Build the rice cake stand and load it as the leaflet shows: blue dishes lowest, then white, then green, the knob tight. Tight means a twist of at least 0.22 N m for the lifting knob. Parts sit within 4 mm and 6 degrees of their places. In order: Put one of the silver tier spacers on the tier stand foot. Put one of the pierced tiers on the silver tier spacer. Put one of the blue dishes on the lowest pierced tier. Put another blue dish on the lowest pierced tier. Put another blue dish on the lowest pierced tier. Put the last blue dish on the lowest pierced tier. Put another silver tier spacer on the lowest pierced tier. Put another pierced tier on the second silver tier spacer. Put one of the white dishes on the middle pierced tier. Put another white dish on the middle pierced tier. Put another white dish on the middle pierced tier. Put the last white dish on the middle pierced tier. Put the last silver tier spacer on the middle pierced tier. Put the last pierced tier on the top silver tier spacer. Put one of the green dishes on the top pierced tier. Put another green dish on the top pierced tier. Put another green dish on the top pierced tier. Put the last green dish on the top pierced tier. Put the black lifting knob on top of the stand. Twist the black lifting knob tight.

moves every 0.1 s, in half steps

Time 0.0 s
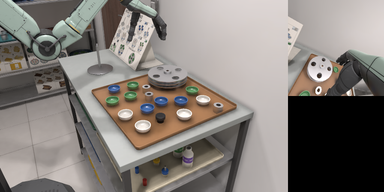C531 R499570500500600500598500519115t519487648i527625649m505626650r484626645e407563462

hold
B500500498
B500500493
B500500487
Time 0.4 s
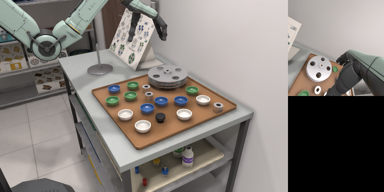C531 R500570499500600500598500518115t519487648i527625649m505626650r484626645e407563461

B500500480
R500500497 B500500473
B500500467
B500500462
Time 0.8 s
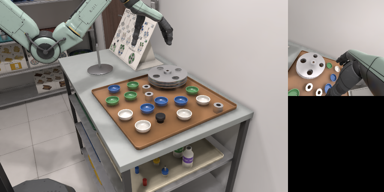C531 R505570483500600500600500509115t519487648i527625649m505626650r484626645e409563456

B500500457
B500500452
R500500497 B500500447
B500500443
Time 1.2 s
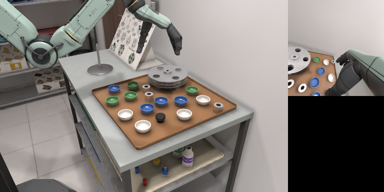C531 R510570456500600500600500493115t519487648i527625649m505626650r484626645e411563444

B500500440
B500500437
R500498500 B500500435
B500500433
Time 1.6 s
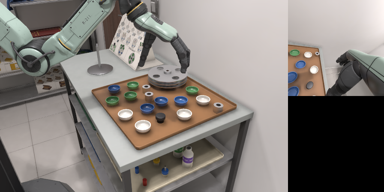C531 R511570421500600500597500474115t519487648i527625649m505626650r484626645e411563429

B500500432
B500500432
B500500432
B500500433
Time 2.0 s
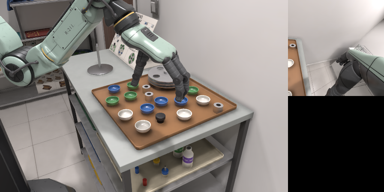C531 R504570384500600500589500455115t519487648i527625649m505626650r484626645e408563413

B500500435
B500500437
B500500440
B500500443
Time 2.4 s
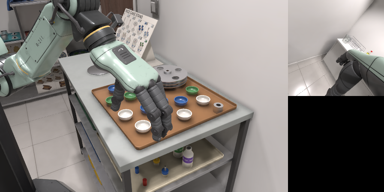C531 R491570352500600500579500439115t519487648i527625649m505626650r484626645e402563399

B500500447
B500500452
B500500457
R501500502 B500500462
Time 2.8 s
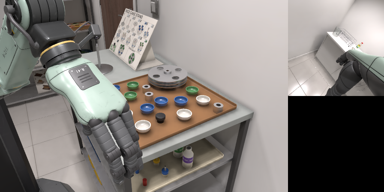C531 R477570330500600500569500428115t519487648i527625649m505626650r484626645e396563389

B500500468
B500500474
R501500502 B500500481
B500500487
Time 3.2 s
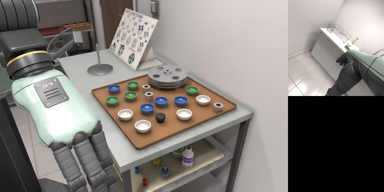C531 R470570320500600500564500423115t519487648i527625649m505626650r484626645e392563384

R503500503 B500500493
B503500498
B511500501
B521500501
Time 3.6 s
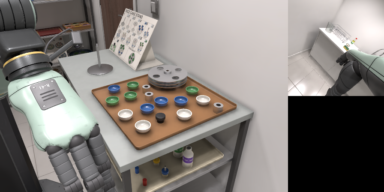C531 R471569318500600500563500423115t519487648i527625649m505626650r484626645e393563381

R503504495 B531500501
B539500501
B547500501
B552500500
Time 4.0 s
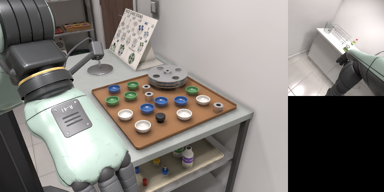C531 R483570303500600500563500423115t519487648i527625649m505626650r484626645e403563369

B556500500
B558500501
B558500501
B556500501
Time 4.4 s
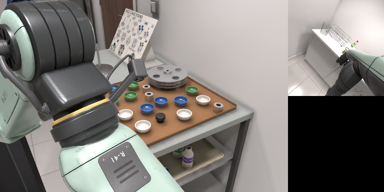C531 R499570284500600500563500423115t519487648i527625649m505626650r484626645e420563349

B551500500
B545500500
B538500500
B529500500
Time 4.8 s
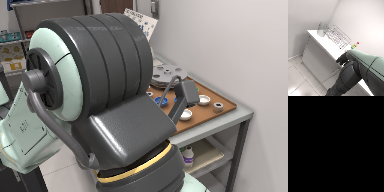C531 R511570269500600500564500423115t519487648i527625649m505626650r484626645e432563334

B519500500
B509500501
B502500502
B499500505
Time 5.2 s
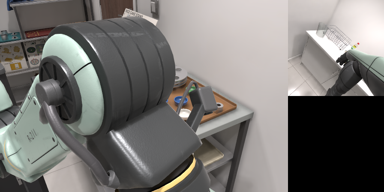C531 R514570267500600500564500423115t519487648i527625649m505626650r484626645e436563330

B499500510
B500500515
B500500520
B500500524
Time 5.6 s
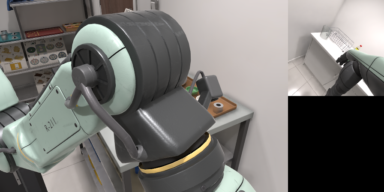C531 R519570274500600500568500426115t519487648i527625649m505626650r484626645e438563333

R500498503 B500500528
B500500532
B500500536
B500500540
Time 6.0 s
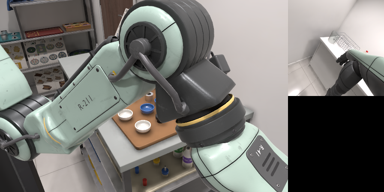C531 R529570290500600500575500434115t519487648i527625649m505626650r484626645e442563339

R501502502 B500500544
B500500547
B500500551
B500500554
